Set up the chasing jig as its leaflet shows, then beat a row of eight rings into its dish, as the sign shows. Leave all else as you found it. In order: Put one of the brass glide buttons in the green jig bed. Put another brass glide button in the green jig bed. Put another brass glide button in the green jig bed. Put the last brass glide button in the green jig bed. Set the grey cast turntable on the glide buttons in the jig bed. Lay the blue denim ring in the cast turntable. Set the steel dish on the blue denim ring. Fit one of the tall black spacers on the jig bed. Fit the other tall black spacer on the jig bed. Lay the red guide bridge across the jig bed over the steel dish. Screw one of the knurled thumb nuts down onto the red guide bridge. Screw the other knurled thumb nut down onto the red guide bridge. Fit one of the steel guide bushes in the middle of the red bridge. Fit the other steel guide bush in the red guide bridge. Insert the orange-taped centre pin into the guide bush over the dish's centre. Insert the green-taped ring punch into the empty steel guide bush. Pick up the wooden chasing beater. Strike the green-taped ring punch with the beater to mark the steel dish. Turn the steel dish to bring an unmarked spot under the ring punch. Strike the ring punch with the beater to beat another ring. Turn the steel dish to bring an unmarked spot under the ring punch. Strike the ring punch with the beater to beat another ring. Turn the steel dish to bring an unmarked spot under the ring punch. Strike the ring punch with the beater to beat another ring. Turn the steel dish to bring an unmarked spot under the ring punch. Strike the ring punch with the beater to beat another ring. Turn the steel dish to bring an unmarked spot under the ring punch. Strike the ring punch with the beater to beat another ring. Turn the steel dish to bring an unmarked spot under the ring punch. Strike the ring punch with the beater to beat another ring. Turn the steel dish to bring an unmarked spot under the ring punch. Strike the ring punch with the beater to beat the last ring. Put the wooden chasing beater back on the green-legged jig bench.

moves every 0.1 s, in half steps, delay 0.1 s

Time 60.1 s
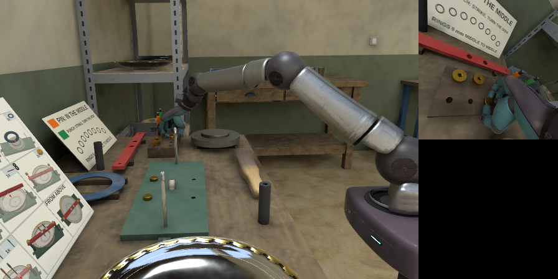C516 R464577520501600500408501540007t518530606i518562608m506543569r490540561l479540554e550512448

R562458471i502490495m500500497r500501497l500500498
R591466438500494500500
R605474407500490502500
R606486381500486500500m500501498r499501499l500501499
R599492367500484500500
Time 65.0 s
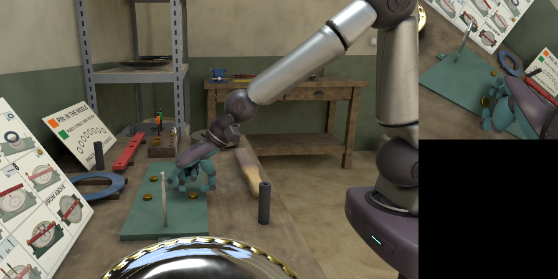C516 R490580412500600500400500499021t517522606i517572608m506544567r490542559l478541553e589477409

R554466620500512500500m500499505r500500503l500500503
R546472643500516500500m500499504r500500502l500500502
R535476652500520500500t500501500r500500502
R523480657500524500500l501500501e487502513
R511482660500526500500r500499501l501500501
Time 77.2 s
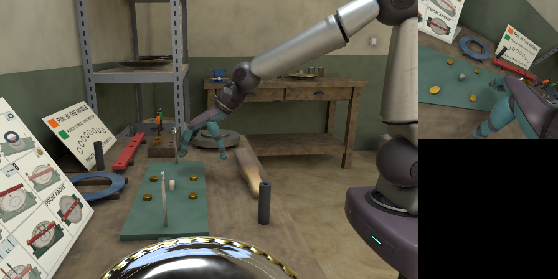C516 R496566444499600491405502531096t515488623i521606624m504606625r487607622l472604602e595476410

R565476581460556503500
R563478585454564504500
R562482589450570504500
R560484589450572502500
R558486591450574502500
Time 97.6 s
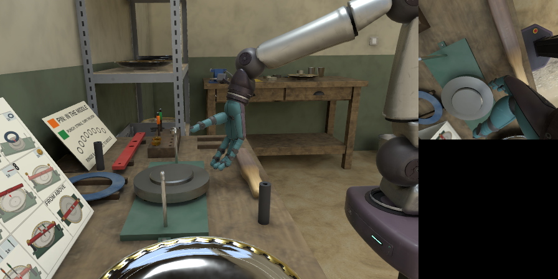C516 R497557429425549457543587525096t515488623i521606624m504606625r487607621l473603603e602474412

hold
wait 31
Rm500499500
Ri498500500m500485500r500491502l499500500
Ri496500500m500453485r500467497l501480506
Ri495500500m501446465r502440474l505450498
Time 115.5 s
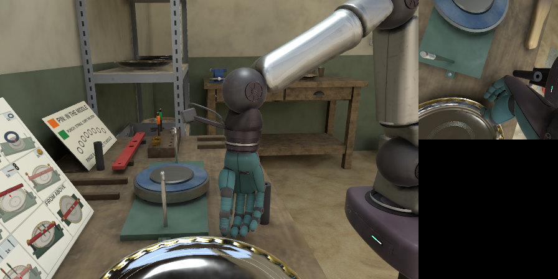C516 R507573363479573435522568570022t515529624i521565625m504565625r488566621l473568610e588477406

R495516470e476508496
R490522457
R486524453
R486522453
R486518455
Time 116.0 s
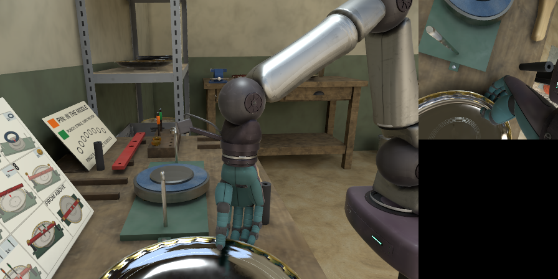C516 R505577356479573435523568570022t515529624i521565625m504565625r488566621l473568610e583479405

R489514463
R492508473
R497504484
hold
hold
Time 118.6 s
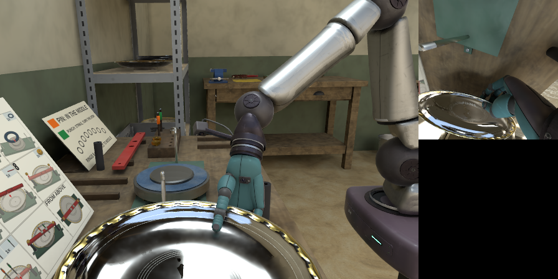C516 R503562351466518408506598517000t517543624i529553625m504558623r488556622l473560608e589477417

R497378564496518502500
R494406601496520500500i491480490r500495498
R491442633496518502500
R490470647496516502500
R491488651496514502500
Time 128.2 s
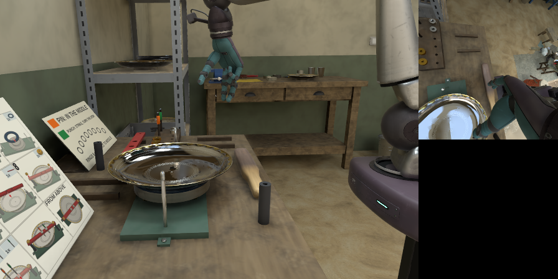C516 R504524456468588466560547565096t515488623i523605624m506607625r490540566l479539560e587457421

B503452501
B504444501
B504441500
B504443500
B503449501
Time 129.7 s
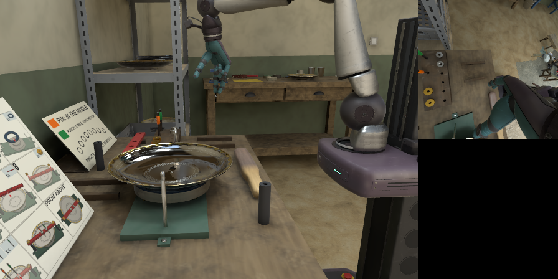C516 R498524501468588466560547565096t515488623i523605624m506607625r490540566l479539560e582457466

hold
R504500498t500502501i500499500m500499500
R507504483502494502500t500518502i500488501m500488500
R513508463502488502500i500486501
R519514434504478504500i500488500m500488500
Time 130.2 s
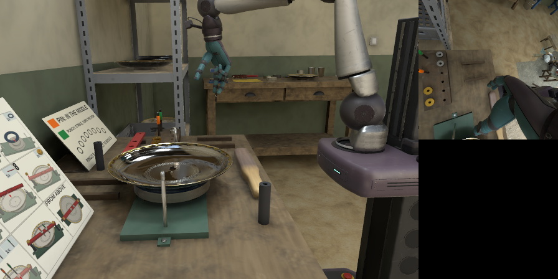C516 R499525500468588466559547566086t515498625i523597626m506599625r490540566l479539560e582457465

R523520414506468503500t500509500i500489500m500488500
R527524397511454507500t500512500i500489500m500488500
R529526389513442507500t500513500i500489500m500488500
R530526385515428509500t500510500i500489500m500488500
R530526385517420511500t501501500i500498500m500498500
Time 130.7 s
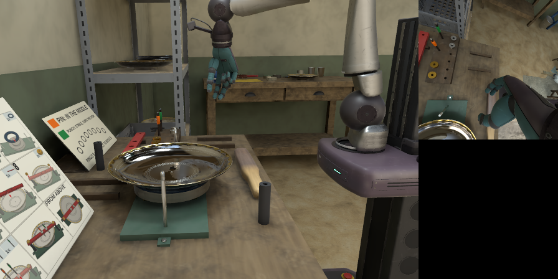C516 R504530480476590463534543584048t515517625i523579626m506581625r490540566l479539560e594454460

R531528387519414512500t501512498i500493499m500493499r500500498l500500498
R530528385519412512500t500503499i500497499m500497499r499500500l500499500
R530528385519412512500t501514497i500491499m500491498r500500498l500500498
R530528385517416511500t499500500i500499500m500499500r500500501l500500501
R530530385517418511500t500495501i500502501
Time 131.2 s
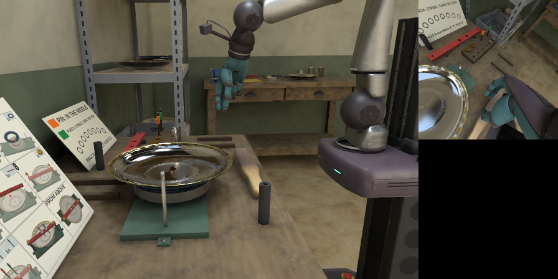C516 R511536454492594466472531591027t516528623i523569625m506571624r490540565l479539558e608453456

R530530383517420511500
R530530383517420511500t500495501m500501501
R530530383517420511500
R530532385517416511500
R530532385517414513500
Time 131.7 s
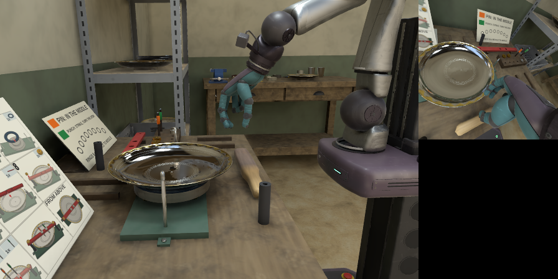C516 R517543429502597477422516561037t515521625i523573626m506573625r490540566l479539560e615453457

R530534385517412513500
R532534383517414513500
R532536385517420511500
R533538387515428509500
R529540397511440507500
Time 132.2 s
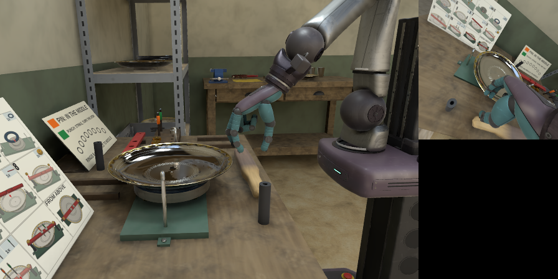C516 R524551405503600493400503504037t515521625i523573626m506573625r490540566l479539560e611453457

R525538412509452507500
R519534436506466505500
R513526459504476504500
R506516479
hold
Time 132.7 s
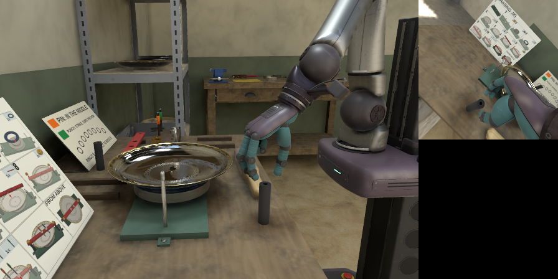C516 R528558389500600500404500473037t515521625i523573626m506573625r490540566l479539560e599453454

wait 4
R500500504
R501500506
hold
hold
hold
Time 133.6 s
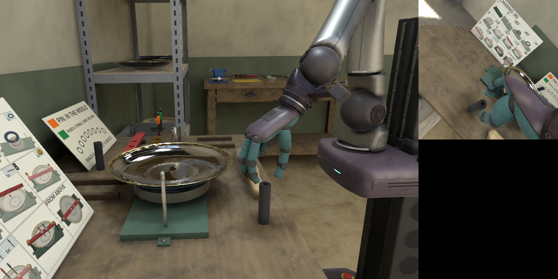C516 R528559389500600500404500472037t515521625i523573626m506573625r490540566l479539560e598453454

R500516502t500506500i500494500m500495500
R500532504
R500536504t500506500i500494500m500495500
R500528502t500505500i500494500m500495500
R502514502t500505500i500494500m500495500
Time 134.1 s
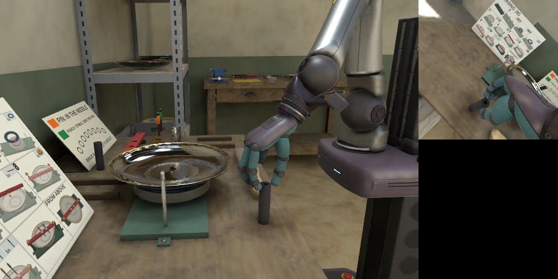C516 R528564389500600500404500472025t515527625i523566626m506568625r490540566l479539560e595454452

Rt500504500i500494500m500495500
Rt500499500i500499500m500495500
Rm500495499
Rt500503499i500496499m500499499
Rt501510498i500494499m500499499r500500499l500500499
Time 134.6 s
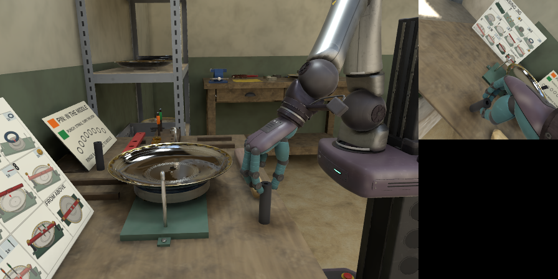C516 R528565389500600500404500472019t515527625i524563626m506561625r490540566l479539560e594454452

Rt501512497i499494498m500498499r500500497l500500497
Rm500497499l501500497
R500492502i499494498r500500497
R500486502t501509498r500500497l501501498
R500474502l500500498
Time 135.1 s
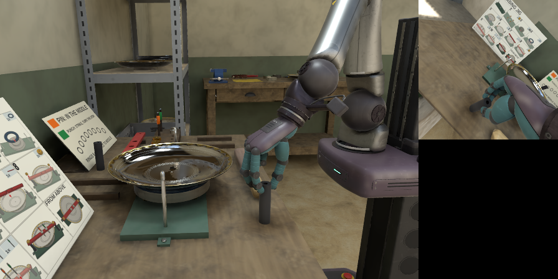C516 R528565389500600500404500472017t515530624i524562626m506562625r490540562l479539557e594454452

R498464502r500500497l500500498
R488446499r500500497l500500498
R472432496t502510497i498493498m500496498l500501498
R441412491500502500500t502511497m500495498r500501498l500501498
R415400487500506500500t502513497i498492498l500501498
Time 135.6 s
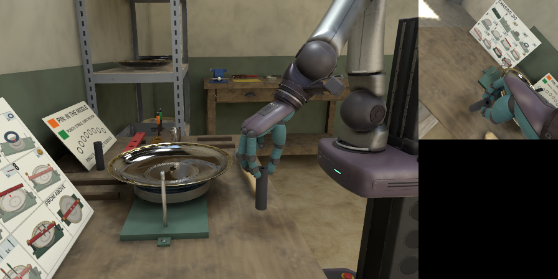C516 R525555389500600500404500473017t515530624i524561626m506562625r490540558l479540553e599453454

R394394483500508500500r499501498
R384396482498508500500r499501499l500501499
R378400480498506500500
R374404481500506500500r500502499e413520487
R374412481500508500500e402528484
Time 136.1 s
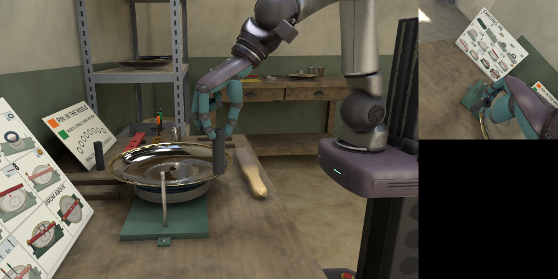C516 R501533384501600500403501477016t515530625i524562626m506562625r490542557l478542551e590454453

R378422482500508502500
R400446484
R427472488498504502500
R459490493
R482496500
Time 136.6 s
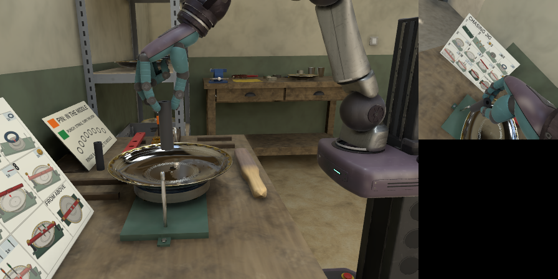C516 R479521380501600500402501482016t515531625i524562626m506562625r490543556l478542551e572461449

hold
hold
R500518500
R498536498
R498548498
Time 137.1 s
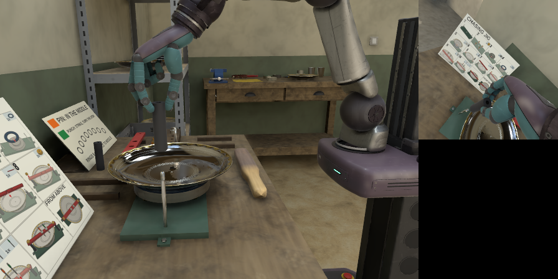C516 R477522380500600500402500482016t515531625i524562626m506562625r490543556l478542551e570462448

R500546500
R502536502
R504526502
R502518502
R502514502
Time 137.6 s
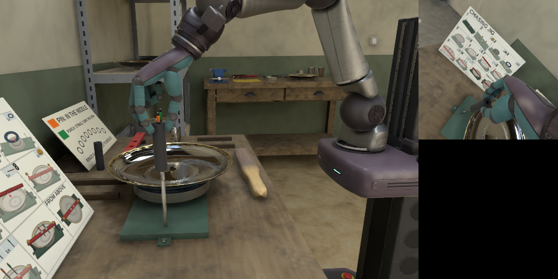C516 R477531380500600500402500482016t515531625i524562626m506562625r490543556l478542551e568463447

R502510502
R502508502
hold
hold
hold
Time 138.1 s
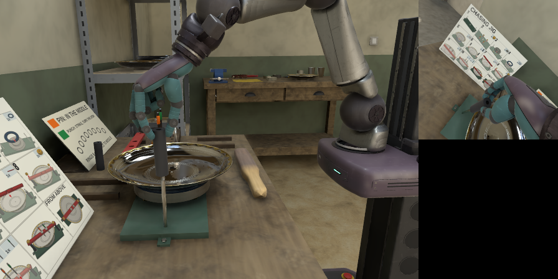C516 R477533379500600500402500482016t515531625i524562626m506562625r490543556l478542551e568463447

hold
R502516504
R502536506498500500500
R502562506496500500500
R502576506i499491497m500496499
R502588504
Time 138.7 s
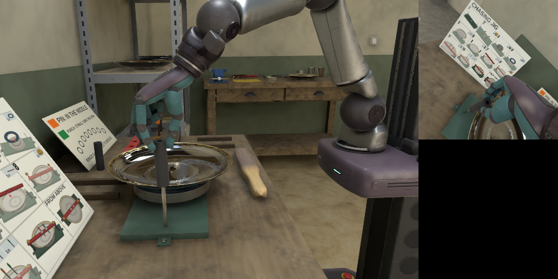C516 R477541380500600498402500482016t515531625i524562626m506562625r490543556l478542551e567463446

R502590504
R502582502e475518484
R502568502e477516486
R500548502
R500532502
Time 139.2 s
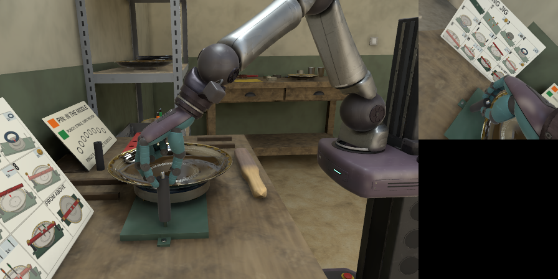C516 R477558380500600498402500482016t515530625i524561626m506562625r490543556l478542551e562466443

hold
R502506502
hold
Rt503513496
hold
hold
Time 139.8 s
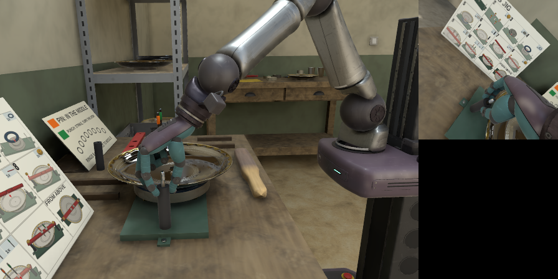C516 R477561380500600498402500482016t515530625i524561626m506561625r490543556l478542551e561467442

R500498502t501507499i499496499m500498500
R500496502t499500500i500499500m500499500
Rt500498500i500502500m500502500
R502494502t500496500i500504500m500505500
R502484502t500491499i500512499m500511499r500499502l500499501
R502468502t500491499r500500504l500500503
R502444502t500495500i499507500m500506500r500499504l500499504
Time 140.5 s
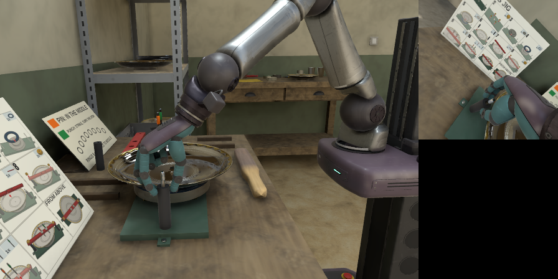C516 R477561380500600498402500482027t515525625i524566626m506567625r490543556l478542551e561467442

R499428506t501500500r500497504
R479430534r500498504l501497504
R457444566500502500500r500499505l501498503
R432466598500504500500l501499503
R419480615500506500500
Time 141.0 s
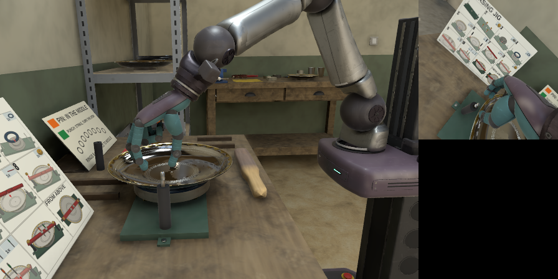C516 R474548384500600498402500482038t515521624i523573626m506573625r490540564l479539557e564465447

R412494626500508500500r500500501l500500501
R411500630500510500500l500500501e460526552
R411506630500512500500e456530552
R411508630500512500500e452536550
R411512630502510502500e450540546
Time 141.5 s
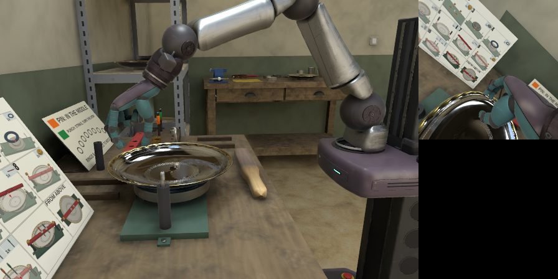C516 R455547410500600498401500488037t515521624i523573626m506573625r490540566l479539559e557469458

R411514630502510502500e448548547
R413516630502510500500
R412518628500512500500
R412520628500512500500
R412524626502512502500
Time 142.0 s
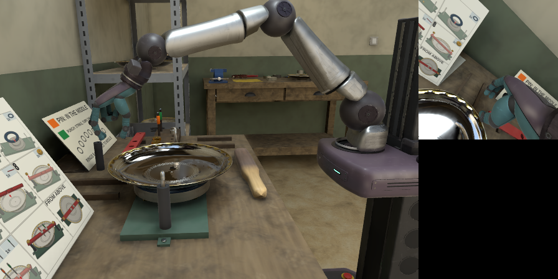C516 R435550438501600499400501496037t515521624i523573626m506573625r490540566l479539560e546479468

R416528623502510502500
R421532613502508502500
R439532589500506502500
R459530562
R481518532
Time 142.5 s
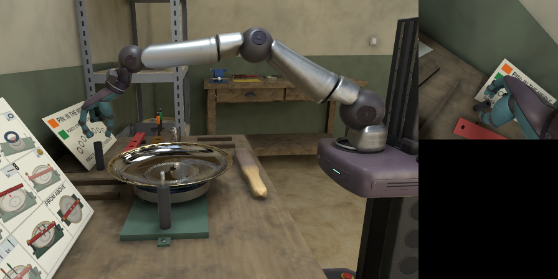C516 R417556463500600500400500503037t515521624i523573626m506573625r490540566l479539560e533497474

R493508515
hold
R502500500500502500500
hold
hold
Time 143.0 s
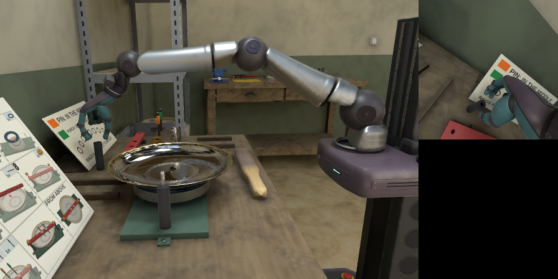C516 R415559467500600500400500504037t515521624i523573626m506573625r490540566l479539560e531501475

hold
hold
hold
R504496500
hold
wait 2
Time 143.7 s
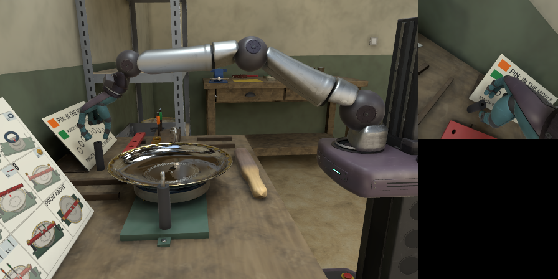C516 R415559467500600500400500505037t515521624i523573626m506573625r490540566l479539560e531501474

R504516500t500505500i500494500m500495500
R504532502
R504538502i500493500m500495500
R502528502t500504500i500493500m500495500
R502514500i500493500m500495500
Rt500504500i500493499m500495500
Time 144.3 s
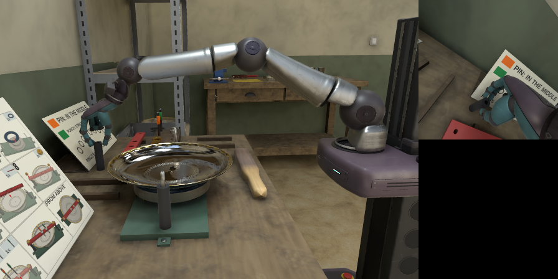C516 R415564467500600500400500505025t515526624i523565626m506567626r490540566l479539560e531502475

Rt500504500m500495500
Rt500499500i500499500m500495500
Rm500494500
Rt500505499i500497499m500499499
Rt500512497i499495498m500499498r500500498l500501498
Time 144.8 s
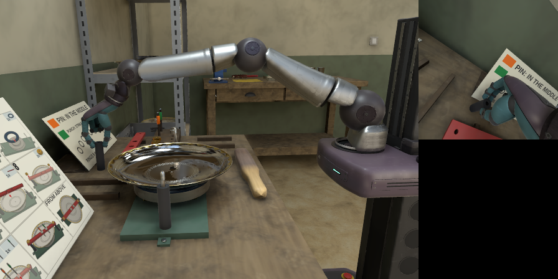C516 R415565467500600500400500505019t515526625i524561626m506560626r490540566l479539560e531502475

Rt500510498i499496499r500500497l501500497
R502492500t501509498i499496499m500497499r500500497l501501497
R502484500i499495498m500496498r500500497l501501497
R502472500i499494498r500500497
R506462499t502509498r500500497l500500498
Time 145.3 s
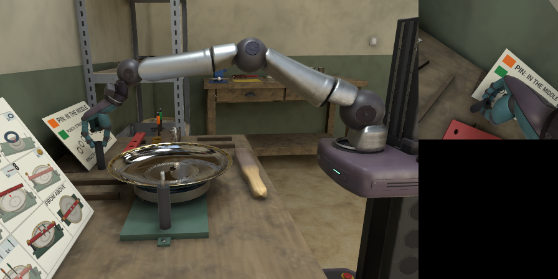C516 R415564467500600500400500505017t515529624i524560626m506561625r490540562l479540556e531502475

R520446500r500500497l500500498
R542428500t502511497m499496498l500500498
R576408502500502500500t501512497i499493498m499495498r500501497l500501498e568404522
R609394503l500501498
R631392503500504500500
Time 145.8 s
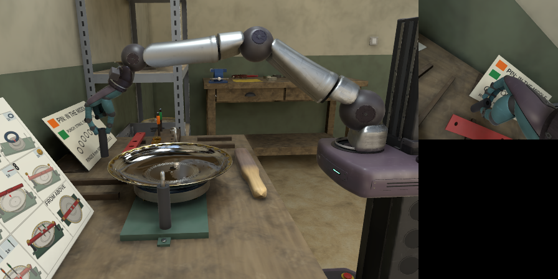C516 R421552467500600499400500505017t515529624i524560626m506561625r490540558l479540553e537492476

R641396500r499501499l500501499
R644402500500504498500
R647406502500504498500
R649414502500504498500r500502499
R647424502500504498500
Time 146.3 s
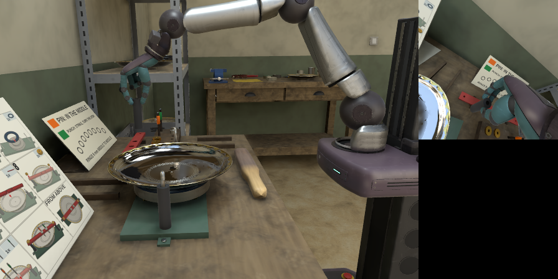C516 R450530467499600500400499508016t515529624i524560626m506560625r490542556l478542551e565466477

R622448500
R592474500500502498500
R552492500
R524498502
hold
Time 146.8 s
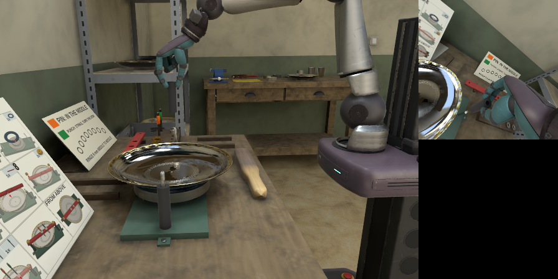C516 R474520467500600500400500510016t515529624i524560626m506560625r490543556l478542551e589456470

hold
hold
R500518498
R500538496
R500550498
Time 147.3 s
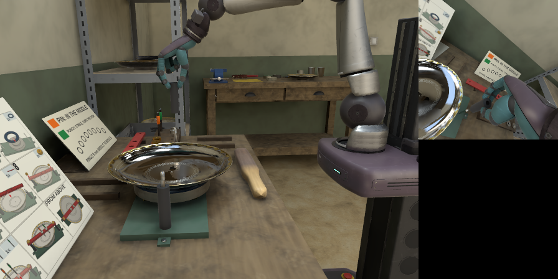C516 R474522467500600500400500510016t515529624i524560626m506560625r490543556l478542551e589455470

R500548500e489506511
R502538502e491504511
R504530502e495504508
R502520500
R502514500
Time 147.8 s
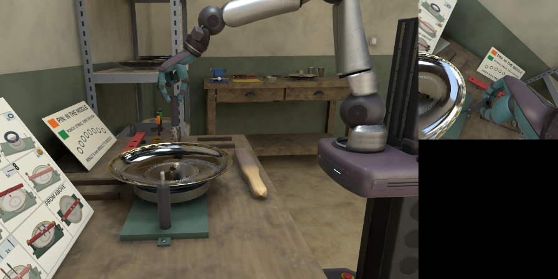C516 R474531467500600500400500510016t515529624i524560626m506560625r490543556l478542551e587456472

R502510500t502512497i498492497m500496499
R502508500
hold
hold
hold
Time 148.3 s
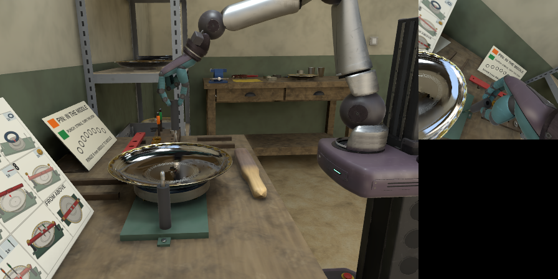C516 R474534467500600500400500510016t515529624i524560625m506560625r490543556l478542551e586457472

R502516504498500500500
R501536506496500500500
R501562506494500499500
R502578504
R502588502
R504590502
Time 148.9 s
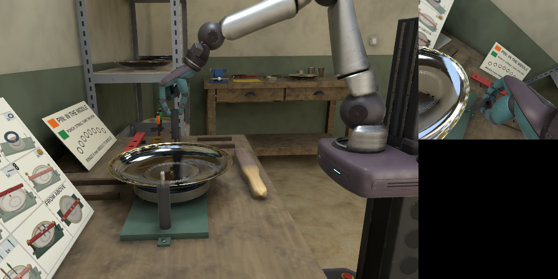C516 R474543467501600497400501510016t515529624i524560625m506560625r490543556l478542551e583458474

R502582502
R502568500
R502550500
R502532500
hold
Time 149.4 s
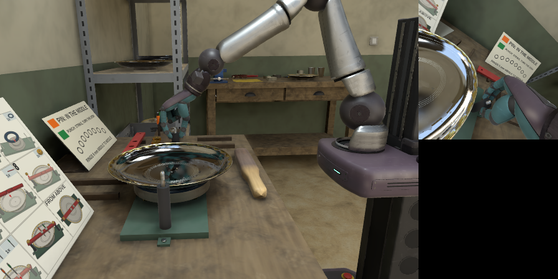C516 R474559467501600497400501510016t515529624i524560625m506560625r490543556l478542551e576461475

hold
R502500502
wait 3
Rt502509498i499494498m500497499
R502498500t501503500i500498500m500499500
Rt500499500i500501500m500501500
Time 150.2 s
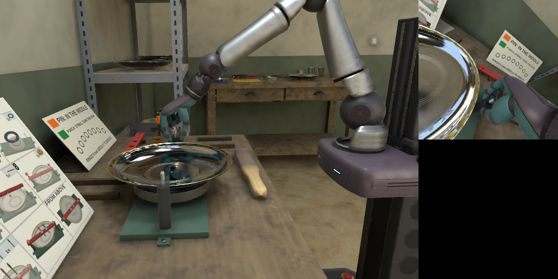C516 R474562467501600497400501510016t515529624i524560625m506560625r490543556l478542551e575461475

R502496500t500497500i500503500m500503500
R502484500t500495500i500505500m500505500
R502468502t500484500i499515500m500519500r500498504l501498502
R502444502t500488500i500516500m500516500l500499503
R497430506r500498507l501498506
